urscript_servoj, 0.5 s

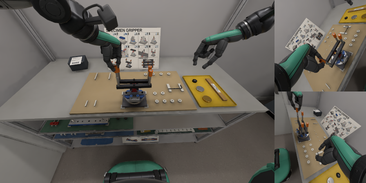R joints 129 75 -109 95 131 -73 -21, 475 -289 249, -24 24 -94, 71 71 0, 11, tips 15 29 124, 15 65 126, 7 44 74, -10 40 66, -21 40 59. L joints 136 49 -108 121 91 -59 45, 460 63 255, 1 -1 -100, -86 51 -1, 3, tips 15 -33 124, 16 -58 125, 6 -45 63, -10 -42 56, -22 -42 51. Torso joints 227. Base. Head -3 40. Camera 147 -5 455, 67 -4 -74, -5 -100 1
servoj([2.2522, 1.3135, -1.9100, 1.6539, 2.2802, -1.2773, -0.3739]) # right
rq_move(226) # right
set_thumb([0.015, 0.029, 0.124]) # right
set_index([0.015, 0.065, 0.126]) # right
set_middle([0.007, 0.044, 0.074]) # right
set_ring([-0.010, 0.040, 0.066]) # right
set_little([-0.021, 0.040, 0.059]) # right
servoj([2.3745, 0.8543, -1.8814, 2.1073, 1.5923, -1.0308, 0.7786]) # left
rq_move(246) # left
set_thumb([0.015, -0.033, 0.124]) # left
set_index([0.016, -0.058, 0.125]) # left
set_middle([0.006, -0.045, 0.063]) # left
set_ring([-0.010, -0.042, 0.056]) # left
set_little([-0.022, -0.042, 0.051]) # left
set_torso([0.227])
set_base([0.000, 0.000, 0.0000])
set_head([-0.0517, 0.6956])

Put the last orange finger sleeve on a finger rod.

set_middle([0.006, 0.044, 0.074]) # right
set_ring([-0.010, 0.040, 0.065]) # right
set_little([-0.022, 0.040, 0.059]) # right
servoj([2.3557, 0.8589, -1.8943, 2.1243, 1.5566, -1.0144, 0.7981]) # left
rq_move(255) # left
set_thumb([0.016, -0.043, 0.121]) # left
set_index([0.017, -0.049, 0.122]) # left
set_ring([-0.011, -0.042, 0.056]) # left
